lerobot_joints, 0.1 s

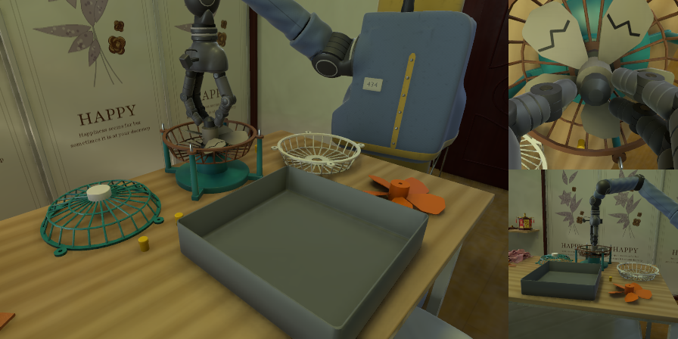R joints 141 39 -132 108 -73 33 -123, 717 -295 166, -1 -1 -100, 6 -100 0, 31, tips 0 -27 177, 15 26 178, -15 27 178. Torso joints 459. Base. Camera 1295 236 384, -75 -51 -43, -56 83 -1
{"j1.pos": 140.5, "j2.pos": 38.6, "j3.pos": -132.2, "j4.pos": 108.1, "j5.pos": -72.8, "j6.pos": 33.3, "j7.pos": -123.3, "grip.pos": 20, "thumb_x.pos": 0.0, "thumb_y.pos": -27.3, "thumb_z.pos": 176.7, "index_x.pos": 15.2, "index_y.pos": 26.0, "index_z.pos": 178.2, "middle_x.pos": -15.2, "middle_y.pos": 26.7, "middle_z.pos": 178.0, "t1.pos": 458.7, "forward.pos": 0.0, "left.pos": 0.0, "turn_left.pos": 0.0}

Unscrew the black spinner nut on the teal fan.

{"j1.pos": 140.2, "j2.pos": 39.0, "j3.pos": -131.9, "j4.pos": 108.3, "j5.pos": -72.9, "j6.pos": 32.7, "j7.pos": -99.8, "grip.pos": 20, "thumb_x.pos": 0.0, "thumb_y.pos": -27.8, "thumb_z.pos": 175.9, "index_x.pos": 15.2, "index_y.pos": 25.8, "index_z.pos": 178.3, "middle_x.pos": -15.2, "middle_y.pos": 26.5, "middle_z.pos": 177.9, "t1.pos": 460.1, "forward.pos": -0.1, "left.pos": 0.0, "turn_left.pos": 0.0}
